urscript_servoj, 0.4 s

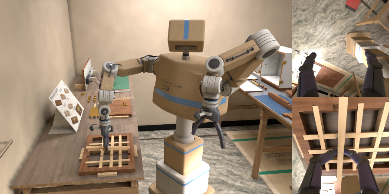R joints 93 11 -121 73 -61 11 -76, 446 -178 73, 0 0 -100, -63 -77 0, 9, tips 0 -12 145, 0 13 146. L joints -11 140 16 130 -53 35 -116, 285 377 309, 0 0 -100, 0 -100 0, 126, tips 0 75 146, 0 -74 147. Torso joints 573. Base. Camera 1084 942 849, -60 -72 -35, -77 64 -1
servoj([1.6270, 0.1907, -2.1080, 1.2732, -1.0697, 0.1947, -1.3350]) # right
rq_move(237) # right
set_thumb([0.000, -0.012, 0.145]) # right
set_index([0.000, 0.013, 0.146]) # right
servoj([-0.1926, 2.4478, 0.2796, 2.2608, -0.9265, 0.6042, -2.0226]) # left
rq_move(0) # left
set_thumb([0.000, 0.075, 0.146]) # left
set_index([0.000, -0.074, 0.147]) # left
set_torso([0.573])
set_base([0.000, 0.000, 0.0000])

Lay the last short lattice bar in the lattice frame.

servoj([1.5713, 0.1451, -2.1485, 1.1831, -1.0132, 0.1974, -1.4310]) # right
rq_move(255) # right
set_thumb([0.000, 0.019, 0.125]) # right
set_index([0.000, -0.030, 0.115]) # right
servoj([-0.1918, 2.4473, 0.2797, 2.2613, -0.9264, 0.6051, -2.0223]) # left
set_base([0.000, 0.000, 0.0002])
